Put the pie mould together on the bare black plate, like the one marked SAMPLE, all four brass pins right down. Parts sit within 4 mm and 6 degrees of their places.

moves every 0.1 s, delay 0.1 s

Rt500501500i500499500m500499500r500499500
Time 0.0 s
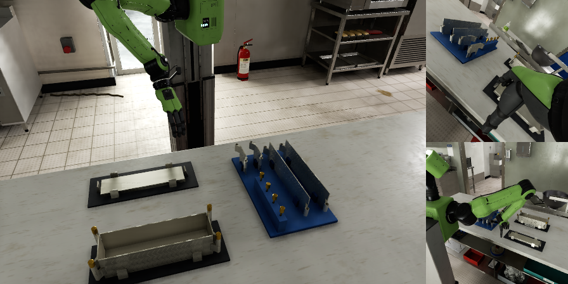C537 R465646471500600500547500412096t515488623i521606624m504606625r487607622e412537486

R499500499500501499500t500509501i500491501m500491500r500491500
R497499496499503499500t500511501i500487501m500488500r500488500
R493498492497506498500t500515501i500486501m500488500r500488500
R489497488496509496500t500513500i500488500m500488500r500488500
R485497484495512495500t500513500i500489500m500488500r500488500
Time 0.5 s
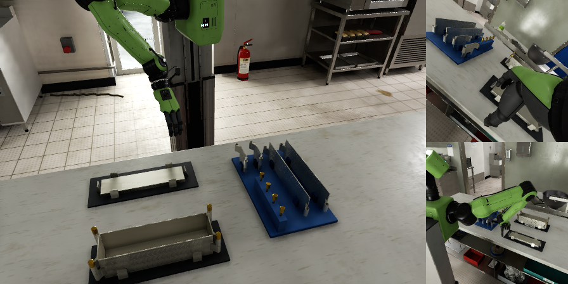C537 R462646468503600497540495408072t515504624i521589626m504592625r488592622e406540488

R481497482495515494500t500513500i500489500m500488500r500488500
R478497480494517494500t500513500i500488500m500488500r500488500
R477497481494517494500t500510500i500488500m500488500r500488500
R476497482494517494500t500509500i500487500m500488500r500488500
R474498483494518494500t500509500i500494500m500488500r500489500
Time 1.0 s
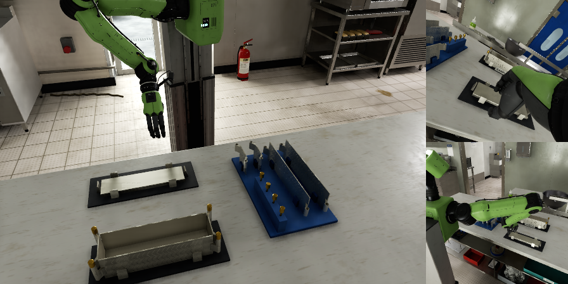C537 R451644457512598484510483402036t515521624i521571626m504573625r488573622e391550498

R473498484494518495500t500508500i500494500m500495500r500495500
R472498484494518495500t500503500m500496500r500496500
R472499485494518495500
R472499486494518496500t501507498i500495498m500496499
R472499486494518496500t500501500i500499500m500499500
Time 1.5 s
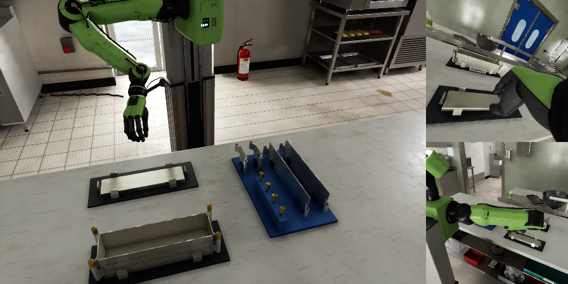C537 R437644448513594469475473407022t515528624i521564625m504565625r488565622e380563509

R471499486494518496500t500501500i500501500
R471500487494518496500
R471500488494518496500i500501500
R472499488495518496500
R472499488495518496500
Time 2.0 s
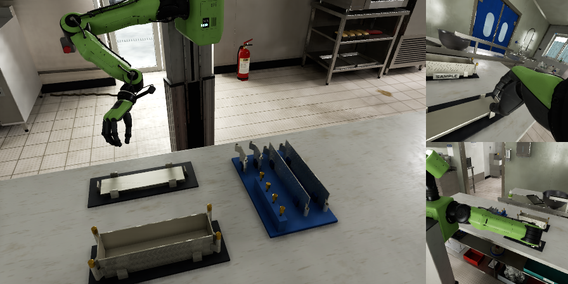C537 R421644441508590456444468424021t515529624i521565625m504565625r488565622e376577519

R472500488495518496500
R472499489495519497500
R473499490496519497500
R474500491496519496500
R474499491496518496500
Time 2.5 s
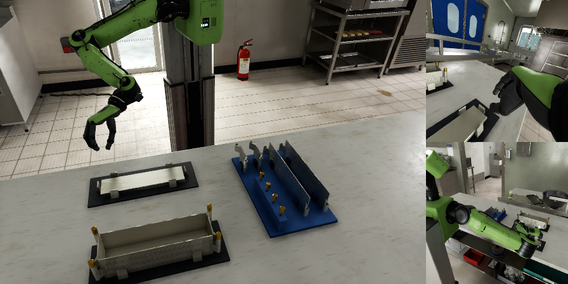C537 R406645435498586448420468450021t515529624i521565625m504565625r488565622e378593524

R475499492496518496500
R476499493496519496500
R476499494497519496500
R477499494497519496500
R479498494498519496500
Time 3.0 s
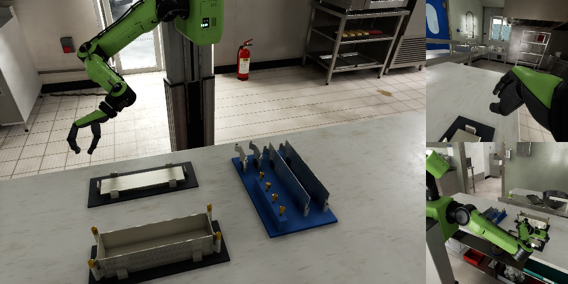C537 R393645431486583446405473483021t515529624i521565625m504565625r488565622e384603523

R480498495498519496500
R481498496498518496500
R483498497499518496500
R484498498499519495500
R486499499500519495500
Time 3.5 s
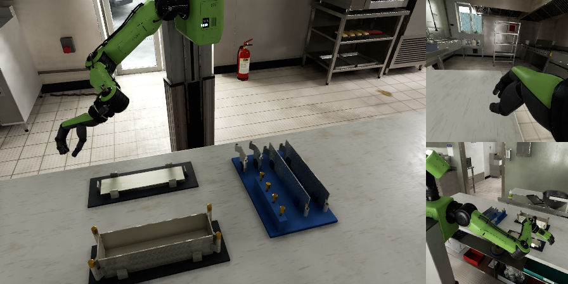C537 R383644428475583451403481517021t515529624i521565625m504565625r488565622e392609516

R488499500500518495500
R490499501501518495500
R491498502501518494500
R494499503502518494500
R497500504502517494500
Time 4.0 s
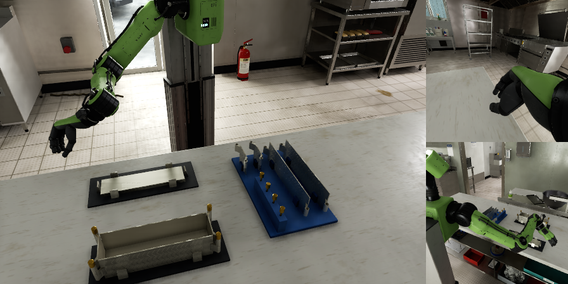C537 R378644429469587462413490548021t515529624i521565625m504565625r488565622e401610507

R499500504502515494500
R501500504502513495500
R502499503502509496500
R502499502502505497500
R501500501501503499500
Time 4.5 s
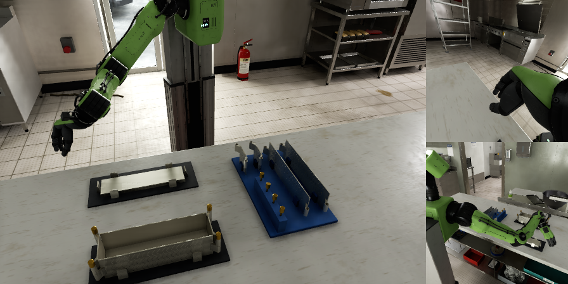C537 R378644431470591472424495564021t515529624i521565625m504565625r488565622e407608501

hold
R500500500500500500500
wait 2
B500500503
B500500511
B500500523
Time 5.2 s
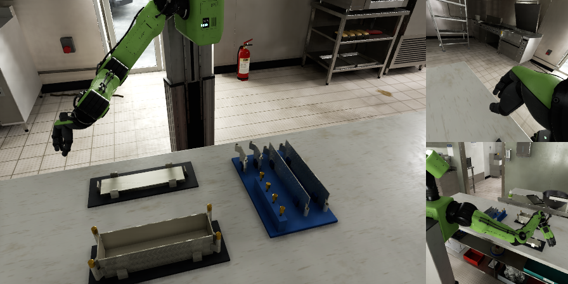C537 R379644430471591472424495565021t515529624i521565625m504565625r488565622e408608500

R502499500 B500500535
B500500545
B500500555
R502500500 B500500563
B500500569
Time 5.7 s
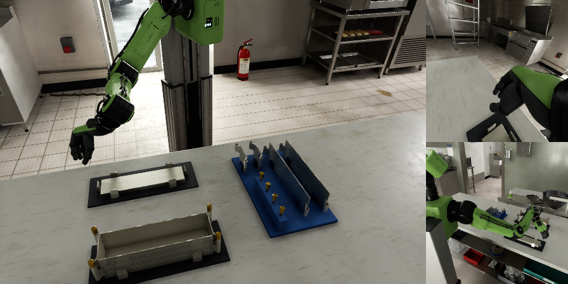C537 R406644417475591468415496552021t515529624i521565625m504565625r488565622e425608489

B500500574
B500500578
B500500580
B500500580
B500500578
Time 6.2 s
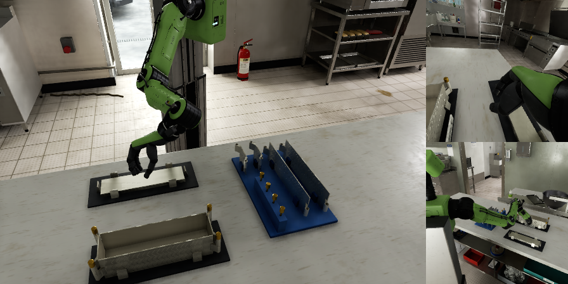C537 R458644403486591462404496526021t515529624i521565625m504565625r488565622e457608478

B500500575
B500500570
B500500563
B500500555
B500500546
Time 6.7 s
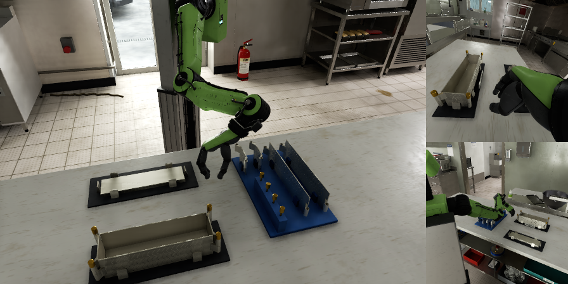C537 R508644404496591460400495500021t515529624i521565625m504565625r488565622e486608476

B500500536
R499500499 B500500525
B500500513
R499500499 B499500508
B495500518
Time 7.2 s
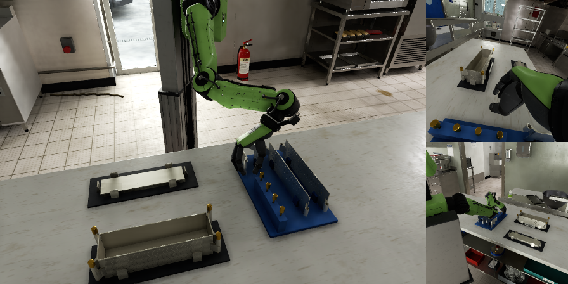C537 R527644408500591459401495490021t515529624i521565625m504565625r488565622e496608477

B490500536
R501499502 B486499551
B484499559
R501499502 B484499558
B487499549
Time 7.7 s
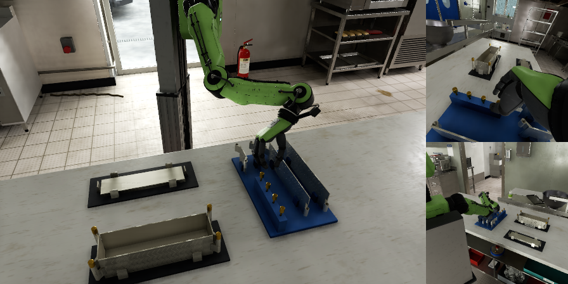C537 R550644419506591460403496474021t515529624i521565625m504565625r488565622e510608483

B491500533
R500500499 B496500514
R499500498
hold
hold
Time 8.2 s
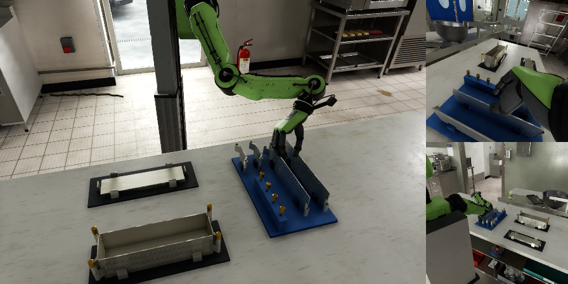C537 R560644426509591460406495467021t515529624i521565625m504565625r488565622e514608485

hold
hold
hold
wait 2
R500503500501501500500t500503500i500499500m500499500r500497500
R500508499502502500500t501514496i500492498m500496498
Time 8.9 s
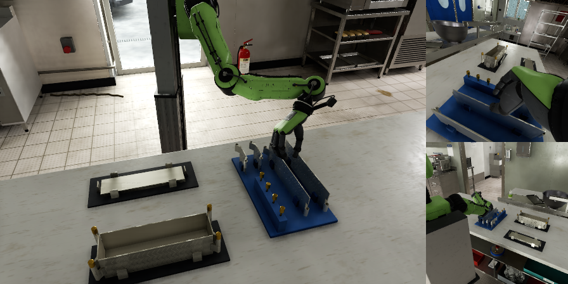C537 R560644426509591461406495467021t515529624i521565625m504565625r488565622e514608486

R501513498504504499500t500503499i500498499m500498499r500497500
R501517498505505499500t501514496i500492498m500495499
R501520498504504499500t499495502i500502501m500499501
R501521499503502499500t500505499i500497500m500499500
R500520499t499492503i500503502m500501501
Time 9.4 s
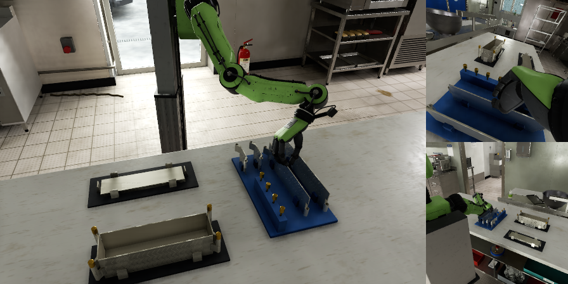C537 R560653425508594467404499473006t516539622i521559624m504560625r488562622e519608488

R500517500501500499500i500502501
R500513500
R500509500500500499500
R500505500t500499500
R500502501
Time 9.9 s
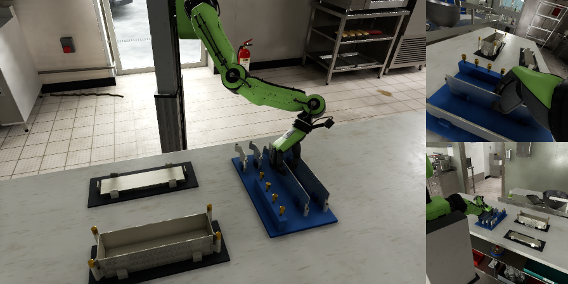C537 R560660425510594468404501473013t515533625i521561625m504561625r488562622e520610489

hold
hold
Rt500505500i500495500m500496500r500495500
Rm500495500
Rt500505500i500494500m500495500r500494500
Rt500505500i500494500m500494500r500494500
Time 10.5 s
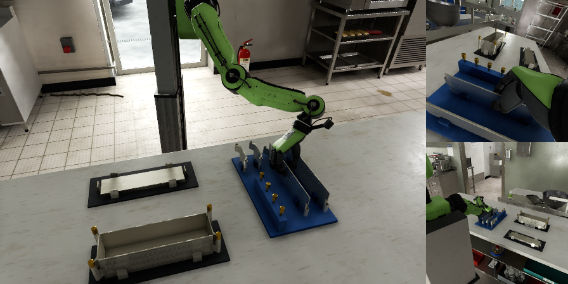C537 R560661425510594468404501473006t515536625i521557626m504557626r488558622e520610490

Rt500505500i500494500m500495500r500494500
Rt500505500m500495500
Rt501505498i500497498m500499499r500498499
Rt502513494i499493496m500497497r500497498
Rt502520491i499490495m500495496r501496498
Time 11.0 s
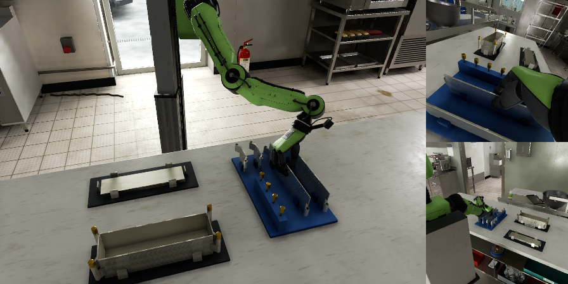C537 R560660425510594468404501473000t515538625i521553626m504554626r487553622e520610489

Rt502521491i499489495
Rt502519492
Rm501495498
Ri499490496
R500498500
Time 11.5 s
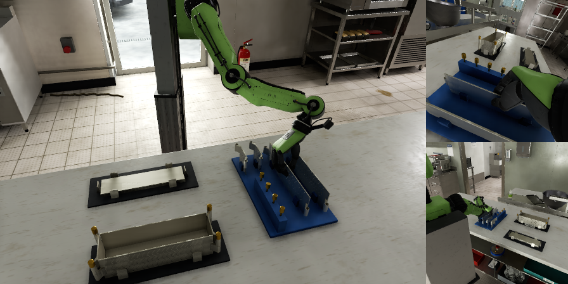C537 R560661425510594468404501473000t515540624i522553625m504553625r488553622e520610490

hold
R501497500
R501496501500500500500
R500494501
R500491501
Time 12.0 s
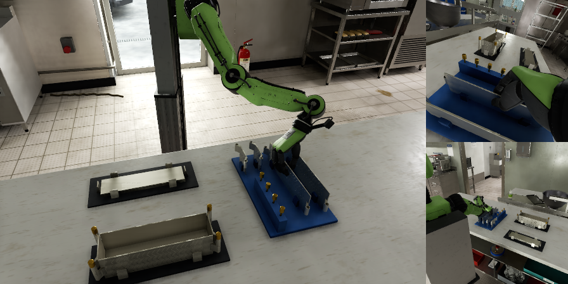C537 R560659425509594468404500473000t515540624i522553625m504553625r488553622e520609489

R500488501500500501500
R500485501
R500482501
R501479500500501500500
R502472499
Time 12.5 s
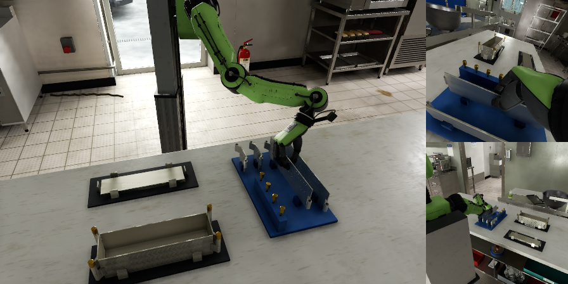C537 R561651425508594468404499473000t515540624i522553625m504553625r488552622e520607488

R502466497500500500500
R503466493500499499500
R503470490500498498500
R503478491501498498500
R502486494i498488495
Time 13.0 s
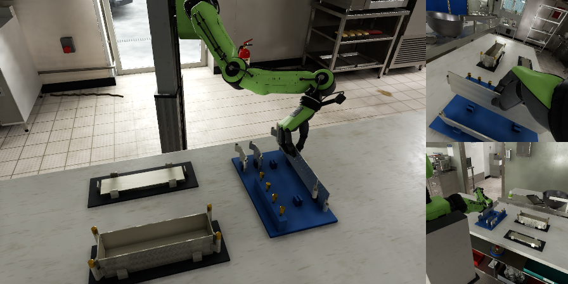C537 R562636421511594469404501472000t515540624i522553625m504553625r488552622e521601484

hold
R500498500
hold
hold
R498496497501499500500
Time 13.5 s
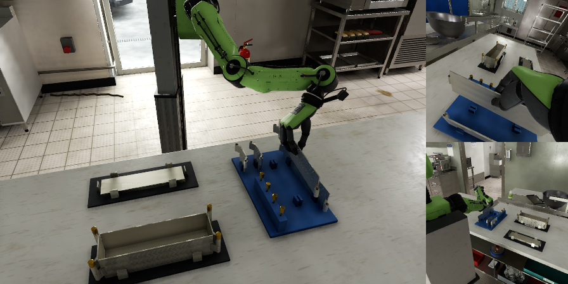C537 R563635420511594469404502471000t515540624i520554625m504553625r488551621e521600484

R496493493503498501500
R492489487505496503500
R488485483508494503500
R482480479511493504500
R478478478512491504500
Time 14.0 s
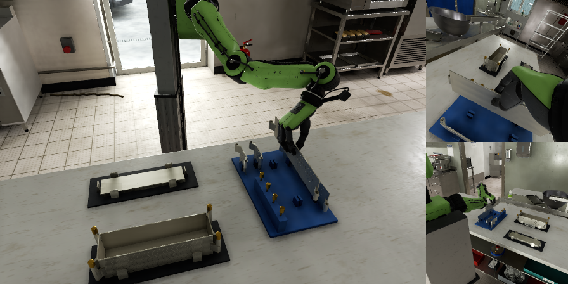C537 R557629413508598482407501463000t515540624i520554625m504553625r488551621e522592480

R474478478513490503500
R471478480514490502500
R469477482514489500500
R468477485514489499500
R466477487514488498500
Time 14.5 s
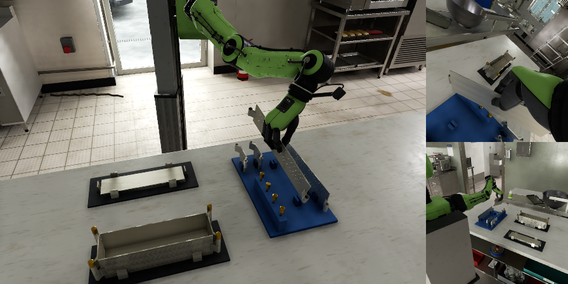C537 R542617404507599509415511448000t515540624i520554625m504553625r488551621e519577474

R464477488513488496500
R462476489512488494500
R460476491511487493500
R457476492509487491500
R455477494508487489500
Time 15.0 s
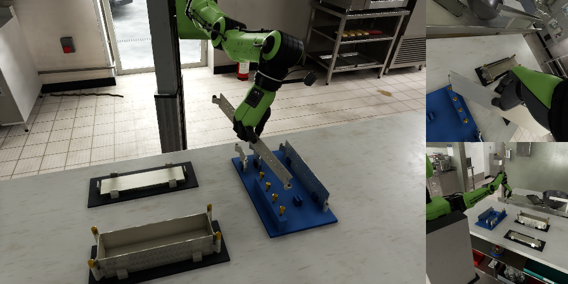C537 R522605398513594533432532434000t515541624i520554625m504553625r488551621e508563469

R453478495506487488500t501517493
R451481496504487487500
R449484498503487487500
R448488500501487486500
R448492502499488486500
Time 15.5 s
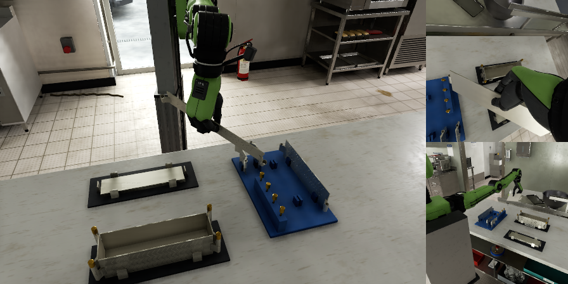C537 R496596397526586544460551424000t515540624i520554625m504553625r488551621e489555467

R447497504498488486500
R447501506496488486500
R448506508495488486500
R449511509493489487500
R451515511491489488500
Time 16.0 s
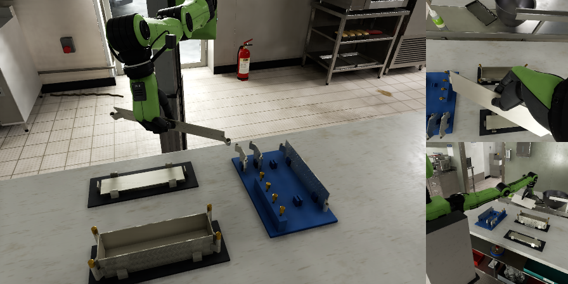C537 R468598399538581545491551415000t515540624i520554625m504553625r488551621e467559469

R454518513490489489500
R457522515489489490500
R461524516487489492500
R464525517486490493500
R467526517485491495500
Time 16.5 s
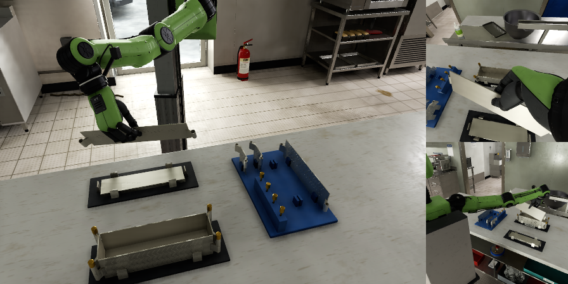C537 R446610406544583535517530406000t515540624i520554625m504553625r488551621e455574473

R470526518484491497500
R473525518483491499500
R476525519483492501500
R478523520483494503500
R481522520484495504500
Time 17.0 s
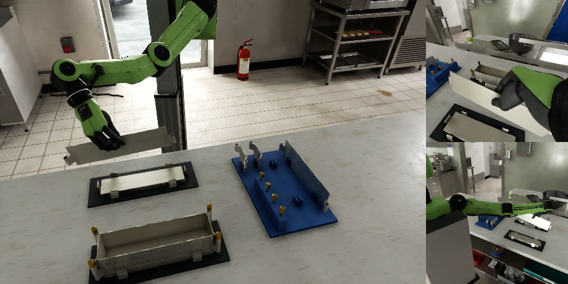C537 R431625415542590514531500405000t515540624i520554625m504553625r488551621e454590478

R486519518487495504500
R490515516490496504500t500517493r500498499
R494510511493498503500
R496506507496499502500
hold
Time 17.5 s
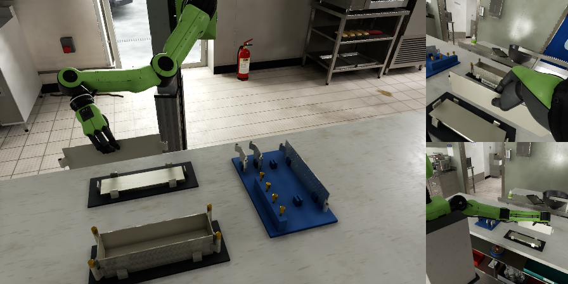C537 R426632421536593499536485408000t515540624i520554625m504553625r488551621e457598480

hold
hold
hold
hold
R500498501
hold
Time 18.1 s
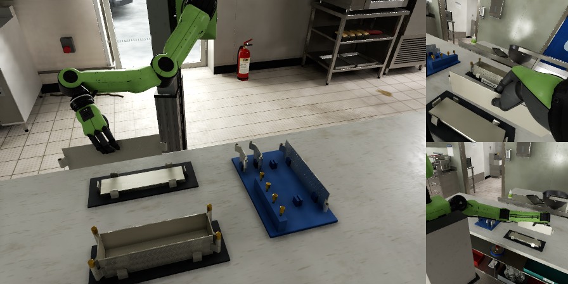C537 R426633421536593500537486408000t515540624i520554625m504553625r488551621e457598480

hold
hold
B504500500
B515500501
B525500501
B527500500
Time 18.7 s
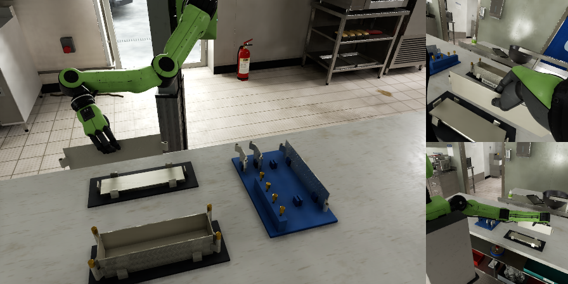C537 R429633421536593500537486408000t515540624i520554625m504553625r488551621e463598480

B518500499
hold
hold
hold
hold
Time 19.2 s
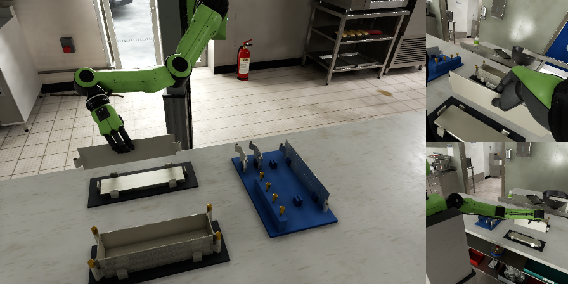C537 R435633421536593500536486408000t515540624i520554625m504553625r488551621e467598480

hold
hold
hold
hold
hold
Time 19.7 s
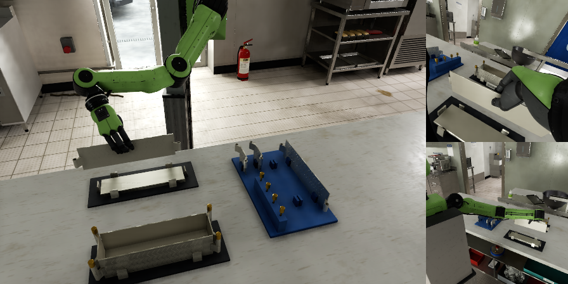C537 R436632421536593500537486408000t515540624i520554625m504553625r488551621e467598480

hold
hold
hold
hold
hold
